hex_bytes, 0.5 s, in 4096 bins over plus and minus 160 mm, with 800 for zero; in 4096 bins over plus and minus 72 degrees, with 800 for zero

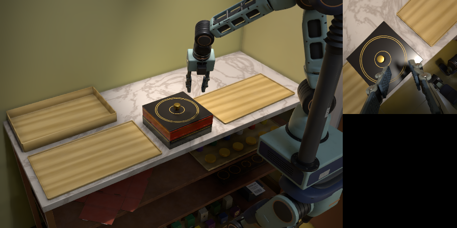R 105 773 1287, -4 94 34, 100 1 7, 44. Base. Camera 1830, 0 58 82, 100 -1 0

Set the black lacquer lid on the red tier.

7E98217ED7FB7FF7FAAEC800800800
